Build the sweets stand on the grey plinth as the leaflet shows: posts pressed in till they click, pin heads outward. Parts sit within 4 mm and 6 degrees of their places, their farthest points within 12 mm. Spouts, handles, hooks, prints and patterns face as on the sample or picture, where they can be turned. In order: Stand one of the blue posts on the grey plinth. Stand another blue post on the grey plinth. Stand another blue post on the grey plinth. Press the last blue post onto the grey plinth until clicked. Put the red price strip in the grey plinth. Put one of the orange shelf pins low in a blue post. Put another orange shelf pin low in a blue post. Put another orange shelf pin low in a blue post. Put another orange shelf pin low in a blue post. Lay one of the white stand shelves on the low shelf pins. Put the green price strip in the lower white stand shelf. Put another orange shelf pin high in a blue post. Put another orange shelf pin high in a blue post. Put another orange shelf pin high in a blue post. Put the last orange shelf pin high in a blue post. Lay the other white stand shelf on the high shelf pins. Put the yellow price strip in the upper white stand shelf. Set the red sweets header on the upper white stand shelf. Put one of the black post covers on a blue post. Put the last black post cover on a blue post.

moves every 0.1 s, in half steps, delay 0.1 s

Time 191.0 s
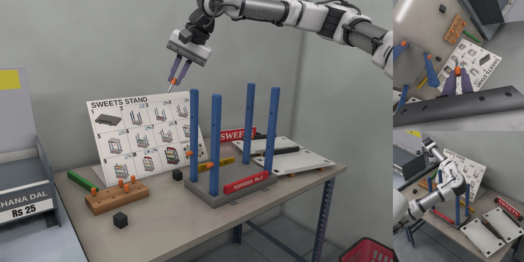C518 R485527447455588517411454503013e596486454

R595454544474514511500
R598464547472514512500
R601472549472514512500
R601482551472514510500e607534489
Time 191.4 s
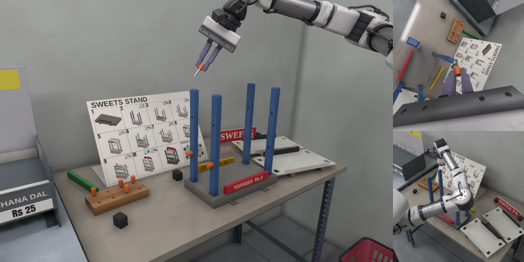C518 R505518456448585506417448521013e619491456

R601490551471514508500e601534482
R601500551471514508500
R601510549473512508500
R598522547471512508500
